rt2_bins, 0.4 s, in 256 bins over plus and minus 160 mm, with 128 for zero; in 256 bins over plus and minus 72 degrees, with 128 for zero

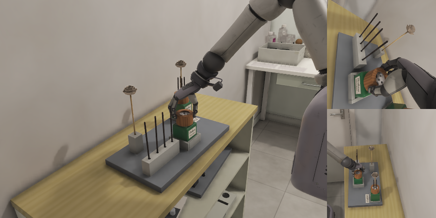R 505 -126 134, -1 1 -100, 77 64 0, 50, tips 14 8 105, 18 69 105, 3 71 105, -11 66 102. Base. Camera 40 543 548, 58 -69 -43, -78 -62 -5

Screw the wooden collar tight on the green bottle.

0 130 128 127 128 127 75 145 128 128 128 128 128 128 128 128 128 128 127 128 128 128 128
